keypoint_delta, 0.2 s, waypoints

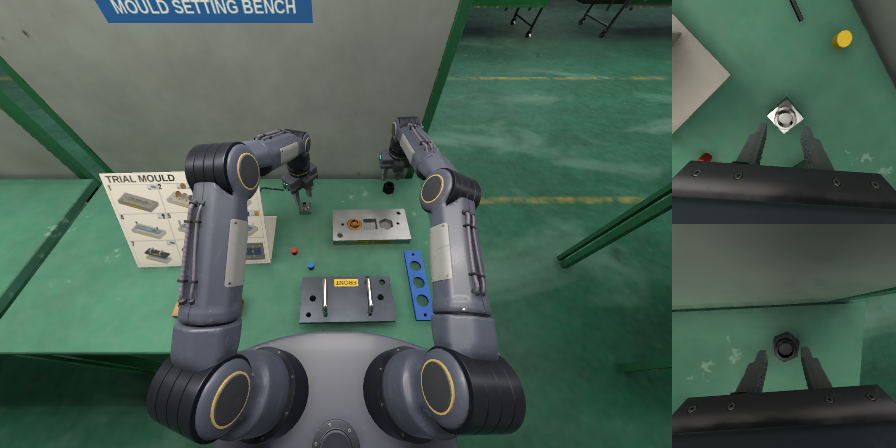R 206 657 684, -1 99 14, 100 0 4, 41. L -114 654 578, 0 100 -1, 69 1 73, 42. Base. Head 0 54. Camera 731, 0 82 58, 100 0 0

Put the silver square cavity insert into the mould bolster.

R500500500 L500503501500500502500500502 B501499500 E499499
